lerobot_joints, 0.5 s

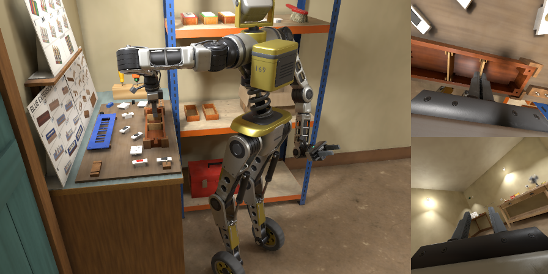R joints -21 22 -79 40 97 -102 29, -293 -202 780, -84 22 49, 12 97 -22, 40. L joints 95 61 -118 114 -96 67 -74, 377 266 901, -2 -2 -100, 79 -61 0, 3. Torso joints 463. Base. Camera -741 1078 1504, 62 -63 -47, -72 -70 -1
{"right_j1.pos": -21.0, "right_j2.pos": 22.0, "right_j3.pos": -79.1, "right_j4.pos": 40.2, "right_j5.pos": 96.7, "right_j6.pos": -101.6, "right_j7.pos": 28.8, "right_grip.pos": 36, "left_j1.pos": 95.1, "left_j2.pos": 61.3, "left_j3.pos": -117.7, "left_j4.pos": 114.4, "left_j5.pos": -96.0, "left_j6.pos": 67.4, "left_j7.pos": -74.1, "left_grip.pos": 2, "t1.pos": 462.7, "forward.pos": 0.0, "left.pos": 0.0, "turn_left.pos": 0.0}

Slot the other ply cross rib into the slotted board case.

{"right_j1.pos": -21.0, "right_j2.pos": 22.0, "right_j3.pos": -79.1, "right_j4.pos": 40.2, "right_j5.pos": 96.7, "right_j6.pos": -101.6, "right_j7.pos": 28.8, "right_grip.pos": 37, "left_j1.pos": 93.2, "left_j2.pos": 60.5, "left_j3.pos": -118.2, "left_j4.pos": 113.4, "left_j5.pos": -97.4, "left_j6.pos": 65.7, "left_j7.pos": -73.8, "left_grip.pos": 0, "t1.pos": 462.7, "forward.pos": 0.0, "left.pos": 0.0, "turn_left.pos": 0.0}
